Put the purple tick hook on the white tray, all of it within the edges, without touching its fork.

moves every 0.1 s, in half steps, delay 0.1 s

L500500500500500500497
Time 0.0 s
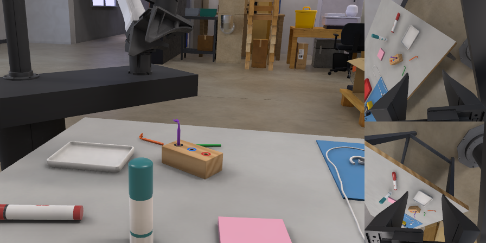C517 R411523393543588478479533592075 L477523457485580442446542573075

L508500488499500502500
L521498467497500503496
L542498436494500506500
L565496403491500510497
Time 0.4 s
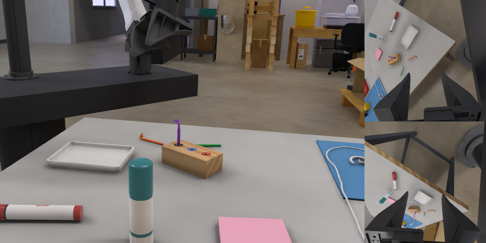C517 R411523393543588478479533592075 L479524456484581444444539573068

L581496379489500513500
L589496369489498520496
L587500366492498525500
L580506368498496533497
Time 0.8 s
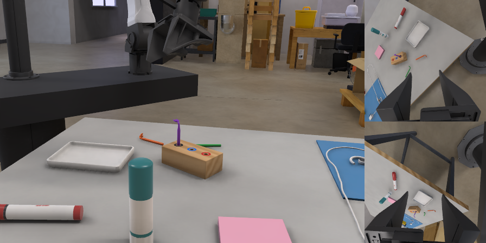C517 R411523393543588478479533592075 L490526440478580444440534573061

L573510370502496539500
L566514374507496544497
L554520377512498548500
L545530380517498552496
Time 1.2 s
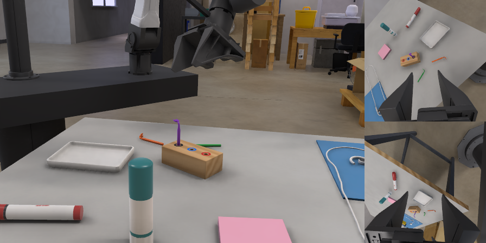C517 R411523393543588478479533592075 L504528420467576444435524572055

L526542393520500549500
L507550412521498545497
L491552436
L482546457511498525500
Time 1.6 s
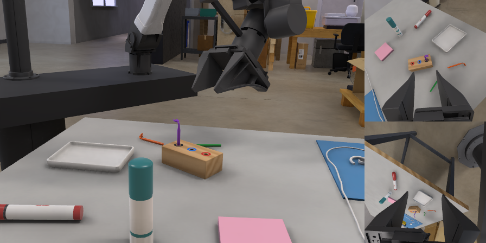C517 R411523393543588478479533592075 L511535402453572449432507573048

L484534472506498514500
hold
hold
hold
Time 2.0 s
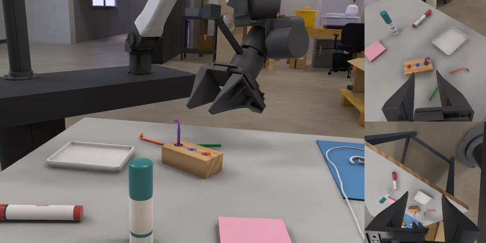C517 R411523393543588478479533592075 L509540398448571453432499573048

L498498493
L491508489
L483518482499500504500
L471532474503500505500
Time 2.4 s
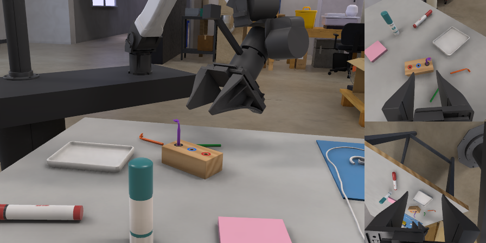C517 R411523393543588478479533592075 L508541397448571452432499573048

L462542469503498505500
L460544466503498505500
L467542466
L478536470
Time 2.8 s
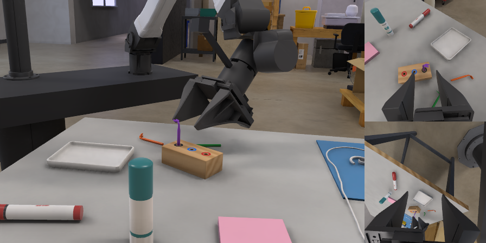C517 R411523393543588478479533592075 L502547394446571454433496574048

L487528475
hold
L499512489
hold
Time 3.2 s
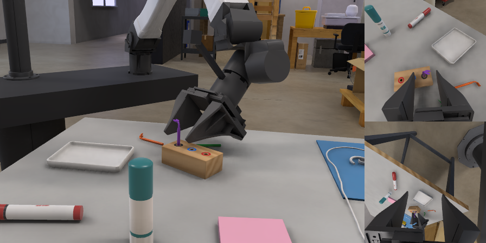C517 R411523393543588478479533592075 L500550391446570454432496573048

hold
L504506493500498500486
L507506492501498498460
L507506492499498497463
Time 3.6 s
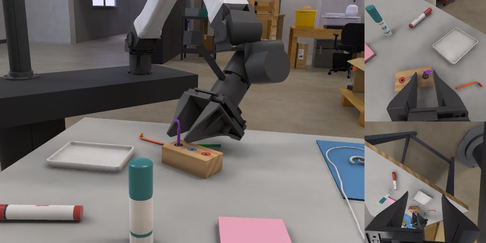C517 R411523393543588478479533592075 L500551390446570453432496573025

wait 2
L503504497
L502496501502498501500
L499484502504498501500
L499470504
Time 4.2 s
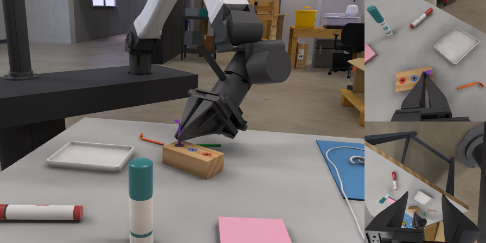C517 R411523393543588478479533592075 L500550390446570453432497573004

L496456505504500499500
L496446507498506493500
L491442510489512482500
L480438504470526457500
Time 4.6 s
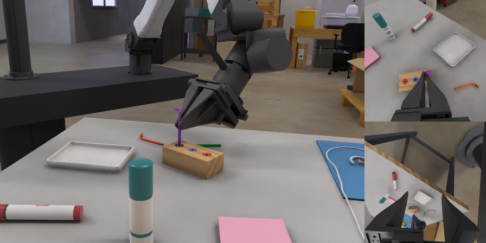C517 R411523393543588478479533592075 L500544390447570452432498573004

L467436498451538432500
L455448490439550409500
L451464484435556395500
L447484481440560386500
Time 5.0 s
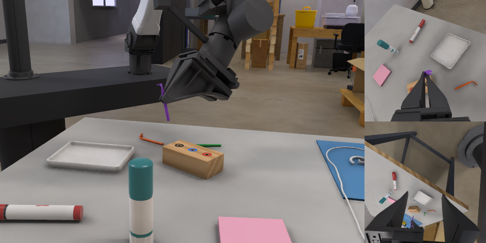C517 R411523393543588478479533592075 L493535391457573447449528581004

L450496480446562380500
L452506478456566375500
L456514480468568372500
L458528486484570373500
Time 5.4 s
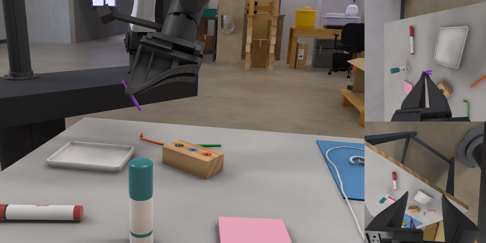C517 R411523393543588478479533592075 L481534390477577440499561579004

L461542498499570374500
L465552505511572375500
L467562510522572379500
L480574517532570388500
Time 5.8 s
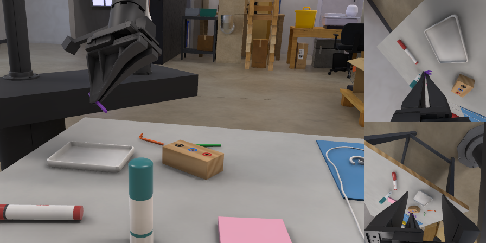C517 R411523393543588478479533592075 L469538387500580440557550566004

L491576520536562402500
L507570517528546425500
L517556514519530447500
L520536509510518468500
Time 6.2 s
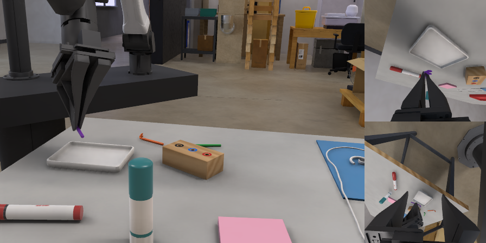C517 R411523393543588478479533592075 L464548388518583448587511548004

hold
hold
hold
L510514501503504497500
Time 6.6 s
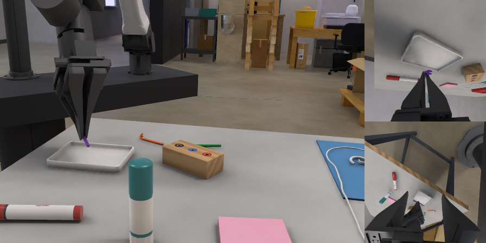C517 R411523393543588478479533592075 L466551389523583450590501543004

L513524506506508496500
L517536507510512495500
L518542508510516495500
L513542504508516496500
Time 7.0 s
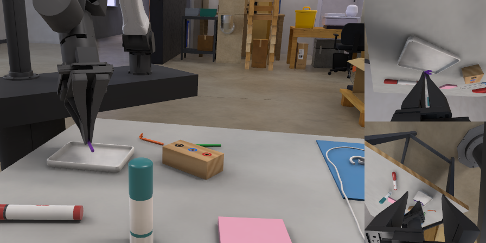C517 R411523393543588478479533592075 L467554390524584452591498541004

L508536502
hold
L499514496
L498506493
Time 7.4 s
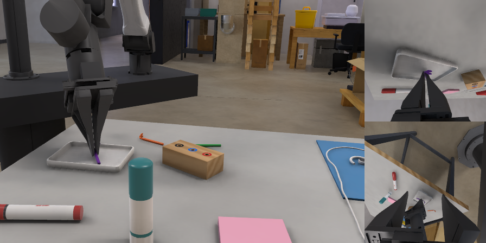C517 R411523393543588478479533592075 L469559391523586454593495537004

L498504493
L497504495499502502510
L499504497500502500506
hold
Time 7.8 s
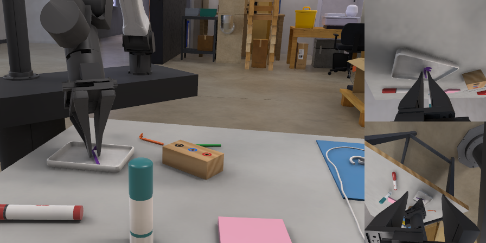C517 R411523393543588478479533592075 L469559391523585453593495536012

hold
L499500497
L497480501502502501500
L496456507502502501507
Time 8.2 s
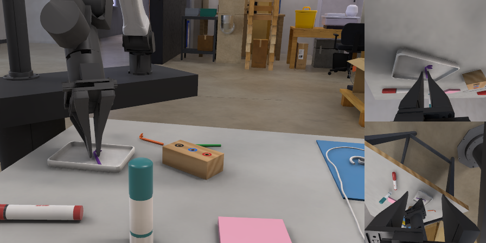C517 R411523393543588478479533592075 L469559391523585453593495536009

L492426518
L488402530504498501536
L484398543
L482408557506496500536
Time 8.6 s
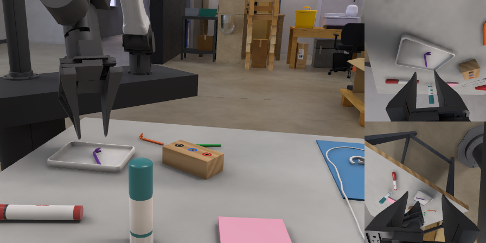C517 R411523393543588478479533592075 L468548391522584451593497536049

L483428566509494499500
L486446563
L492470550
hold
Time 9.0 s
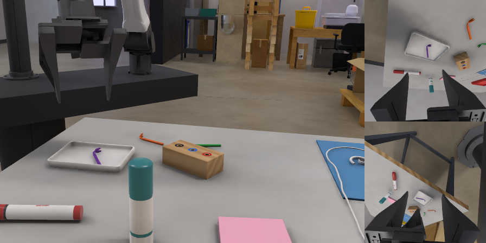C517 R411523393543588478479533592075 L464536398522585452593497536075

hold
hold
hold
L504498506
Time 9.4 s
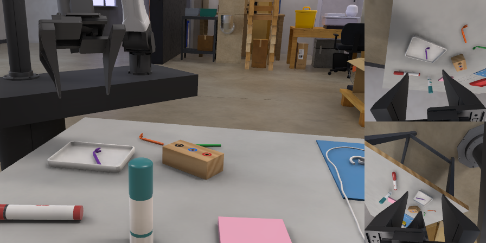C517 R411523393543588478479533592075 L464535400522586454593496537075

hold
hold
hold
hold
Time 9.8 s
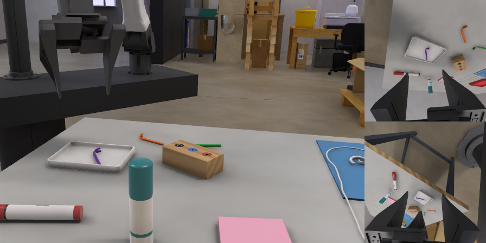C517 R411523393543588478479533592075 L464535400522586454593496537075

hold
hold
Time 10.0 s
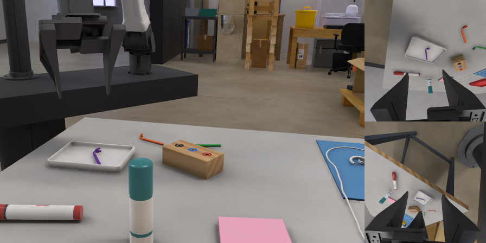C517 R411523393543588478479533592075 L464535400522586454593496537075

hold
hold
hold
hold
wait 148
done
